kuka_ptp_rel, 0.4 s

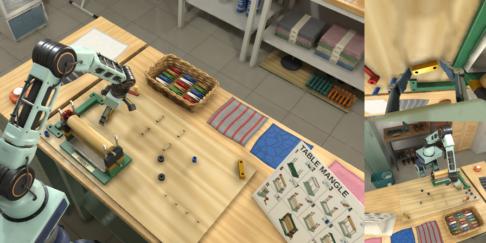R joints 5 46 -8 97 38 48 50, 541 2 37, 0 37 -93, -100 0 0, 92. Torso joints 415. Base. Camera -270 -619 1253, 58 20 -79, 37 -93 3

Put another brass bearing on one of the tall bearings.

GRIP(64.0)
